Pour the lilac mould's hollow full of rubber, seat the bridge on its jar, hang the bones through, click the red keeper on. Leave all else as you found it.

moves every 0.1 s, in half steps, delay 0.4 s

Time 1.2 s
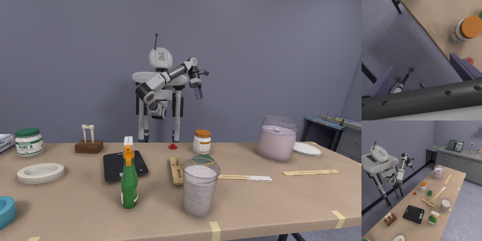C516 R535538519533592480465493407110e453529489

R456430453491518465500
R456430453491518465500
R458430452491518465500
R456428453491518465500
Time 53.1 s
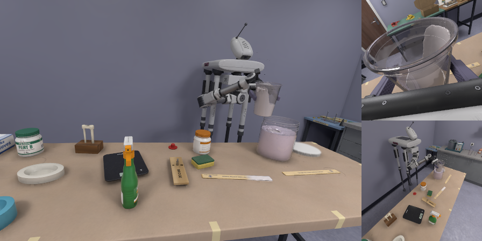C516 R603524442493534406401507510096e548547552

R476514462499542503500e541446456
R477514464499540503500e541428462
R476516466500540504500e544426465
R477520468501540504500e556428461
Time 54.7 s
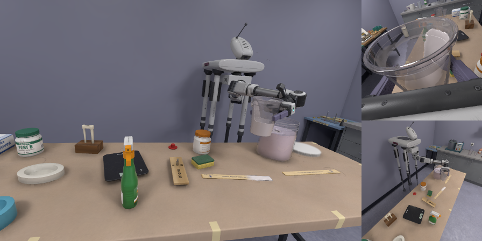C516 R586539415414528458456500590096e591518519

hold
B501498500
B503494500
R500498500 B507489500
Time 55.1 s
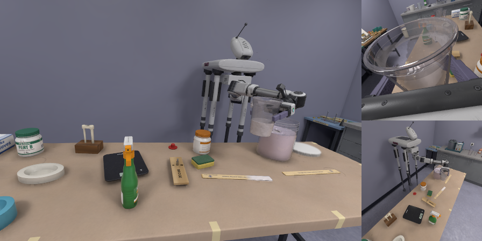C516 R586539416414527457456500590096e591518519

B510484500
B513479499
B515474499
B518470499
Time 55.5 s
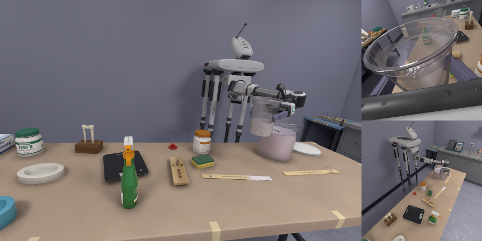C516 R585539415414527457456500590096e591518518

B520466500
B522463500
B524460500
B525457499
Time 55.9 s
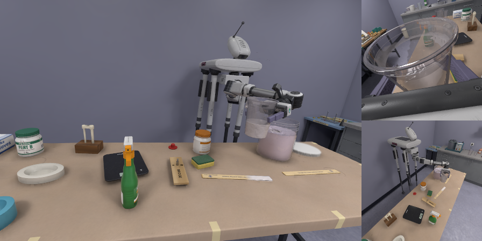C516 R577539408414527458456500590096e583518512

B526455499
B527455499
B527455499
B527455499
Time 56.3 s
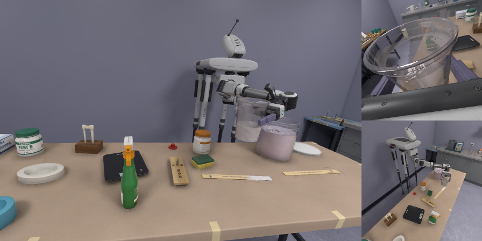C516 R562539397414527458456500590096e570518501

B526455500
B526457500
B524459499
B523461499
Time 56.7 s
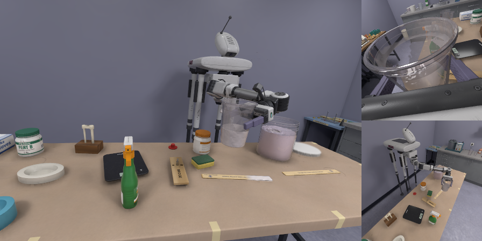C516 R545539383413527458456500590096e552518488

B521464499
B519468500
B516473500
B514477500
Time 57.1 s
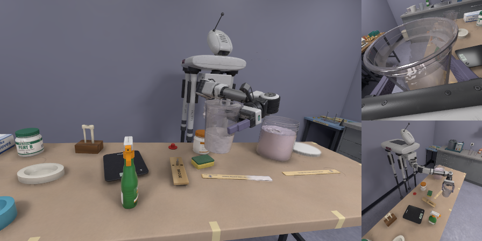C516 R528539371413527458456500590096e536518475

B511482499
B508487499
B504492500
hold
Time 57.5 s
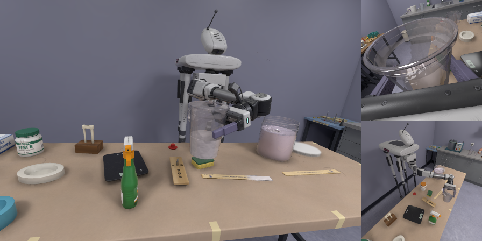C516 R516539362413527458457500590096e523518466

hold
hold
hold
hold
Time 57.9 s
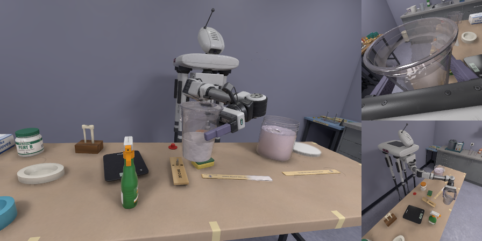C516 R512539358413527458457500590096e518518461

hold
hold
R503516501
R504538500e503506497
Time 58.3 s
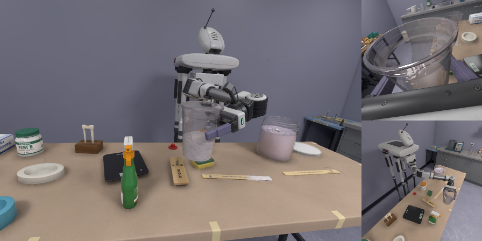C516 R512539358413527458457500590096e518518461

R507568502e506512493
R512582502e506520493
R512598502e511526489
R512602502e513532489
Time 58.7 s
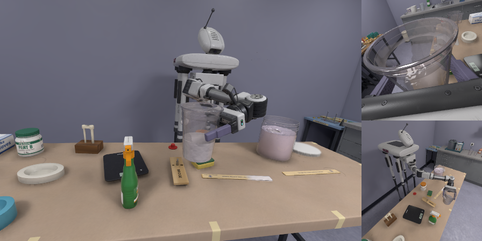C516 R512541359413527458457500590096e518518461

R510604503
R510600503
R507586502
R504570500
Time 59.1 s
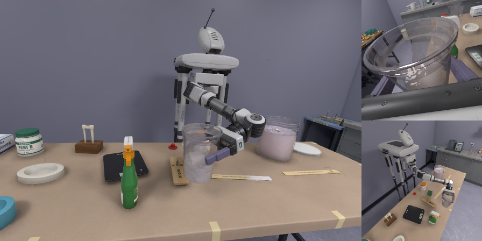C516 R514559359413527458456500590096e519522460

R503546501
R501530502
R500518500
R500516500
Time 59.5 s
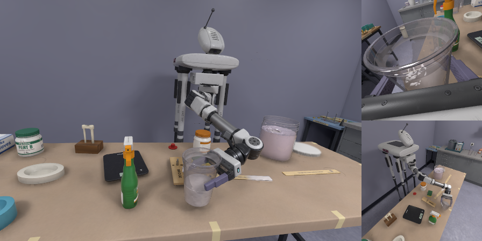C516 R516579359413527458456500590096e521532457

R500510500
hold
hold
R500500500500500500514
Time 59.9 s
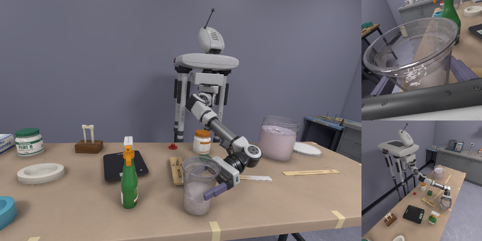C516 R516585359413527458456500590096e523537456

hold
hold
hold
hold
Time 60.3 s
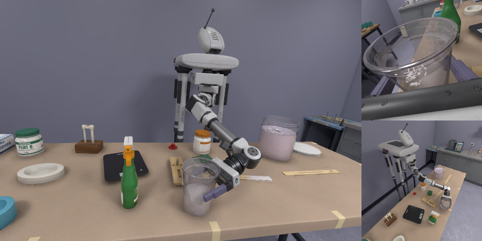C516 R516586359413527458456500590096e523538456

hold
hold
hold
R503502501
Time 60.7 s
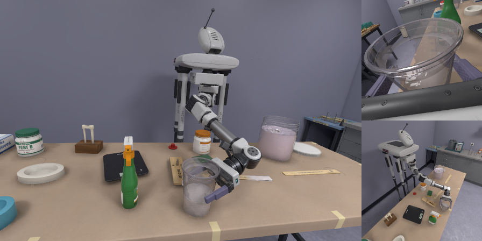C516 R516586359413527458456500590110e523538456

hold
hold
hold
R516498509
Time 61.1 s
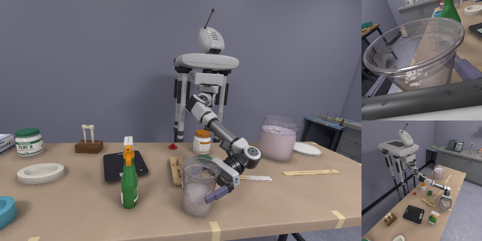C516 R516586359413527458456500590110e523538456

R537498518
R563496529e524472495
R576494535501498497496e526468494
R566474532504494494500e506456504
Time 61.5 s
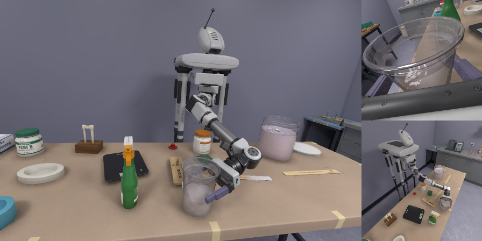C516 R516587360413527458457500590110e523538456

R541460529509488486500e472454515
R503462535514482482500e433444533
R476482553515478479500
R458498568517476478496
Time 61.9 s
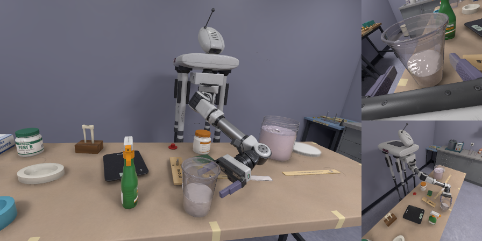C516 R529585366414528457455500589110e526534455

R454506574519476477500
R455508576520476479496
R455508576520476479500
R453508578520476479496
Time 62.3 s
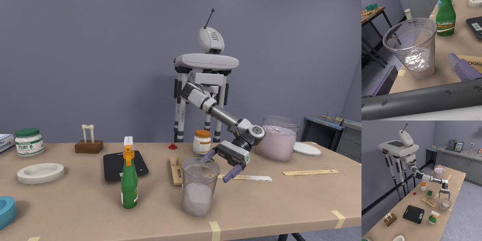C516 R529579374425543450444499583102e515523461

R453508578522476479500
R455512578522476479496e416500608
R455512578522476480500e422520608
R455514578523476482496e433520608
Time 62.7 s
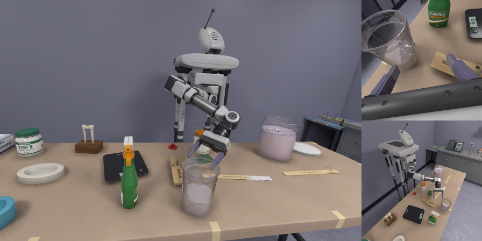C516 R521581390442560445430498571094e494516477

R458514574521478483500e451508601
R465514563518482486496
R474512549515486490500
R487506527509492494496
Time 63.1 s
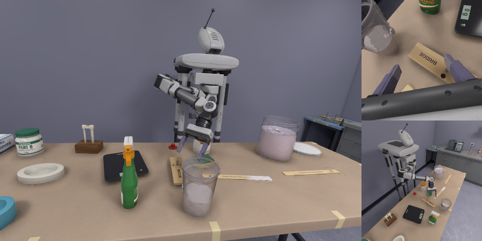C516 R512583406461576447419499558086e476516499

hold
R500502500500500500496
hold
R500500500500500500496
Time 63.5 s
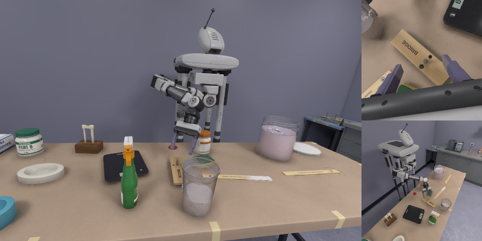C516 R505585418474584453412500548078e468517516

R499502498
R494516491500500500496
R490530487
R490538485500498500496
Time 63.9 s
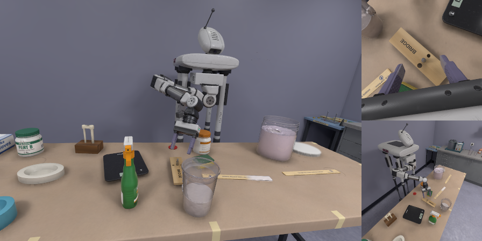C516 R505585418475584453412500547070e468517518

R490536485
R494532490500500500496
R498528494
R499526496500500500496
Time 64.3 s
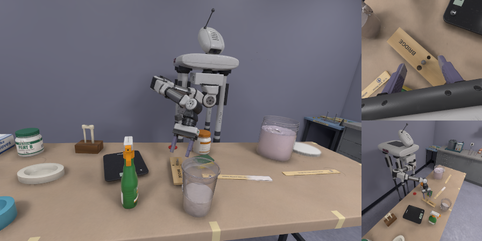C516 R504589417475585453412500547062e468519517

R499524498
R499516498500500500496
hold
R500500500500500500496
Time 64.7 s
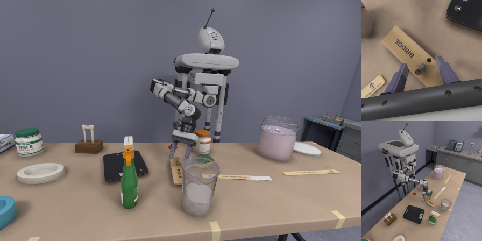C516 R503595415475585453412500547054e467523514

hold
hold
hold
R500500500500500500460
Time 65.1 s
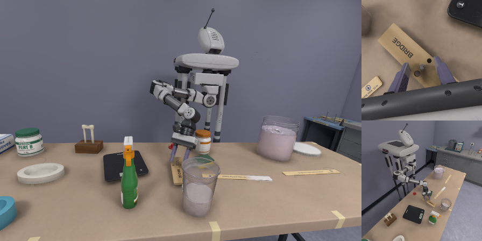C516 R503598414475585453412500547046e467525514

R500500500500500500460
R500500500500500500468
hold
hold
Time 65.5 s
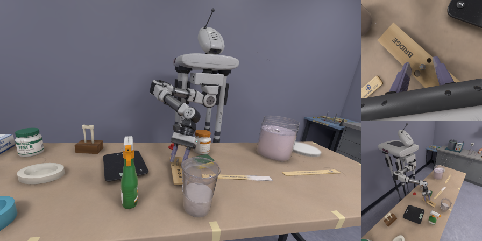C516 R503598414475585453412500547039e467525514

hold
hold
hold
hold
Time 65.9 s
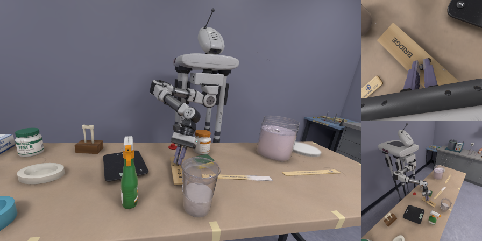C516 R503598414475585453412500547010e467525514

R500478500
R503452501500498500500
R517424504500492500500
R532410511500486500500
